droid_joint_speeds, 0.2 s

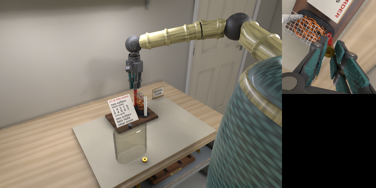R joints 106 13 72 83 -73 -78 -52, 795 112 180, 1 0 -100, 88 47 1, 17. Torso joints 677. Base. Camera -105 398 648, 82 -29 -49, -34 -94 -2

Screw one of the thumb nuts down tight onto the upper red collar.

[0.13, -0.04, -0.19, 0.00, 0.16, 0.14, 1.30, 0.93, 0.000, 0.000, 0.000, 0.00]
